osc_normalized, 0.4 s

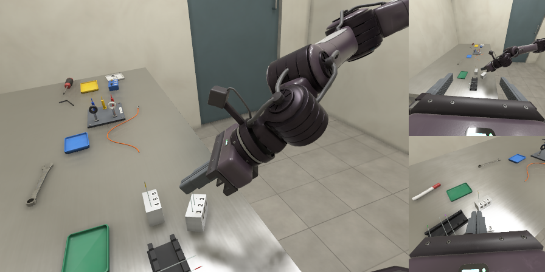R 600 206 102, 78 13 -61, 17 -99 0, 0. L 356 494 322, 71 -66 -24, -69 -71 -11, 110. Camera 430 529 397, 33 -81 -49, -94 -33 -9

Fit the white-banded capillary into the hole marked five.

[0.018, -0.004, 0.210, -0.002, 0.002, 0.016, 0.97, 0.000, 0.000, 0.000, 0.000, 0.000, 0.000, -1.00]
